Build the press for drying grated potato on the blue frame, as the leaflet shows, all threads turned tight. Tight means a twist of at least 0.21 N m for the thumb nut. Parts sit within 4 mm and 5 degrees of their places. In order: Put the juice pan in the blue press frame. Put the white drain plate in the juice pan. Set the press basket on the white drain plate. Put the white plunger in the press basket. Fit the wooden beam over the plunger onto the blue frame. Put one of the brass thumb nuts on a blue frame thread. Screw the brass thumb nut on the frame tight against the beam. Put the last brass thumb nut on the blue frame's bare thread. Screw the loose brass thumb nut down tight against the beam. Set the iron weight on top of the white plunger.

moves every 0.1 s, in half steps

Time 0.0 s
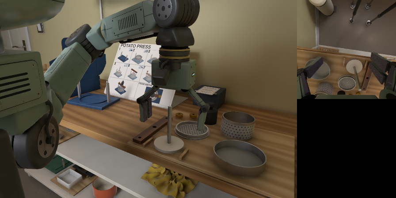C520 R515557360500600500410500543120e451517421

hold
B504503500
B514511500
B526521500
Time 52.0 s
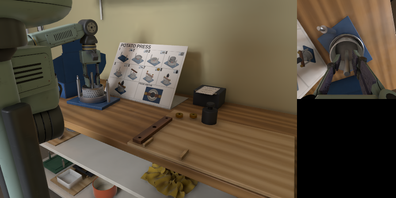C520 R434566493500600500414500449032e378527425

R500484500
R500466500
R500438500
R502420498
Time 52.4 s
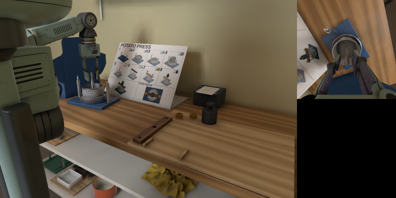C520 R434557493500600500414500449032e380524425

R508422492500502500500
R517438483500506500522
R536466462500516500500
R557486441500526500500
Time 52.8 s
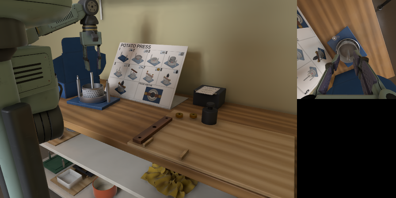C520 R439546487500600500410500456042e383518424

R566504427498530500500
R572512422498532500500
R574520420500532500500
R574524420500534500500e506502506
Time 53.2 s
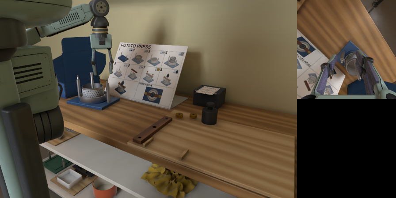C520 R454549471500600501403500477054e383518424

R574526420498534500500
R572528422498532498500
R574530420498532498500
R572530422498532500500
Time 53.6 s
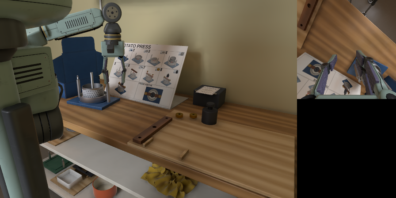C520 R469554455500600501400500500054e386519427

R572530424498532500500
R572532422498532498500e539502526
R572532424498530498500
R570532424500530500500
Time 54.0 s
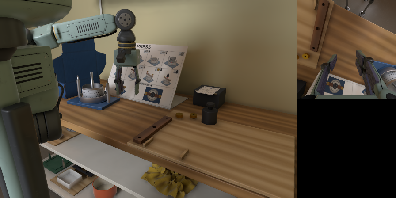C520 R483561439499600500403499522054e394519433

R572534422500532500500
R570534424498532498500
R570538424498532498500
R566540429498530498500e573502522
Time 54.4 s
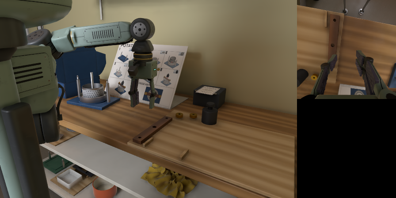C520 R498569423499600500410499544054e408520439

R559542437500526500500
R546540452500520498500
R527532473500512498500
R509526490
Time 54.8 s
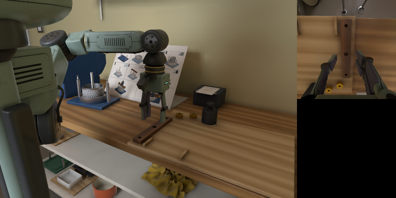C520 R506576414500600500416499555054e420521442

R502514498
hold
hold
R500510502
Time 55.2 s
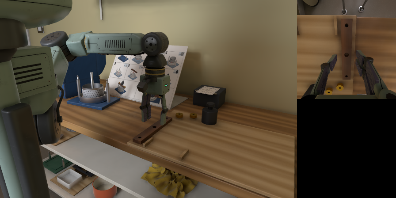C520 R506577414500600500416500555054e420522442

R500520502
R500528500
R500530500
R500522500
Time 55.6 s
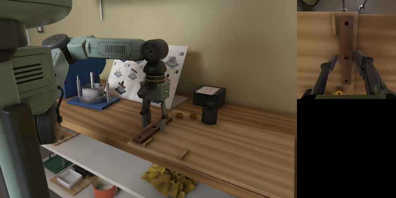C520 R506583414500600500416500555054e421524443

R500514500
hold
hold
R500500500
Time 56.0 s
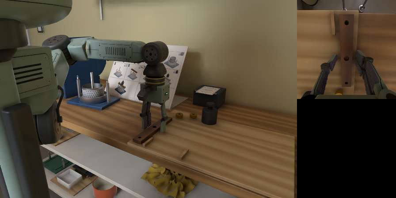C520 R506584414500600500416500555054e421525443

R500500500500500500467
hold
hold
hold
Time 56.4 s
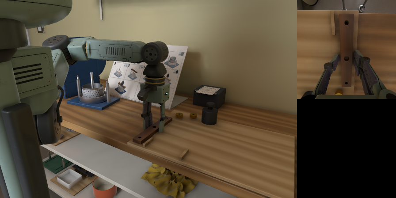C520 R506584414500600500416500555039e421525443

hold
hold
hold
hold
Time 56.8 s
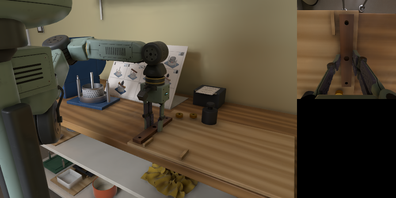C520 R506584414500600500416500555032e421525443

hold
hold
hold
hold
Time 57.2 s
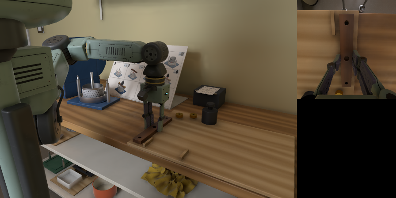C520 R506584414500600500416500555032e421525443

R500482500
R498462502500498500500
R483438517500488500500
R468426536500478500500
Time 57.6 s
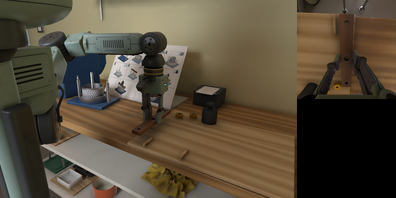C520 R504575416500600500414500550031e419522442

R449426555500466500500
R437434567500458500500
R432446574500454500500e424480464
R430452576500452502500e432478461
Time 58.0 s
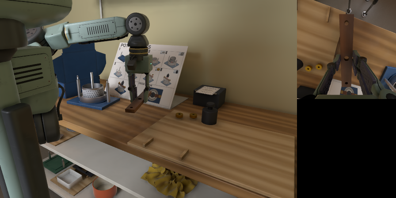C520 R491562431501600500402501522031e404518436

R426456580500450502500e436482461
R428460578500450500500e444488465
R426464580500450502500e450488465
R426466580500450502500e458486466
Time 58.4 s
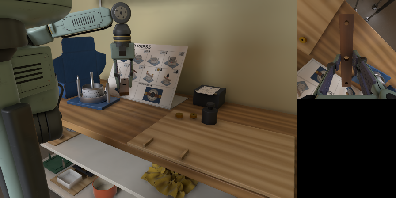C520 R476554447500600499401500486031e391515428

R424466582502450502500e464486468
R424468582502448500500e472486471
R424470582500448500500e481486475
R424470584500448502500
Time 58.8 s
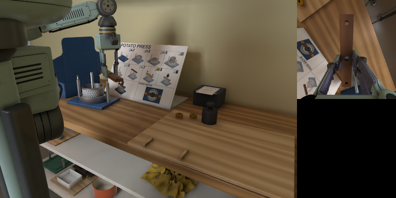C520 R460547465501600499413500451031e385513422

R424472582502450502500
R422474582502448502500
R424480582502448500500
R426486582502448502500
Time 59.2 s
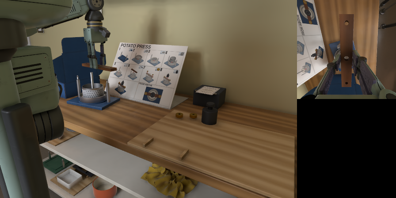C520 R443542482501600499438500422031e384511420

R434498573502454502500
R445508561502462502500
R468520538502478500500
R487524517502490500500
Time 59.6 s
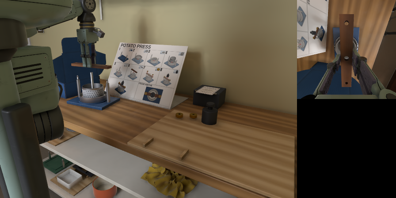C520 R434544493500600500457500410031e385511422

R498518504
hold
R502500500
hold
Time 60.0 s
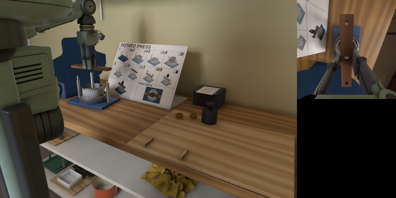C520 R434546493500600500458500409031e385512422

hold
R502508500
R502516500498502500500
R500518500
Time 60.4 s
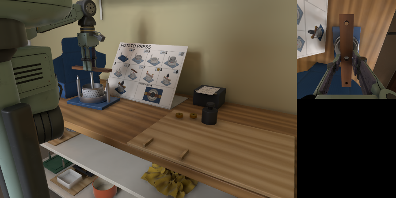C520 R434548493500600499457500410031e384513422

R500518500
R500520500
R500522500
R500524500
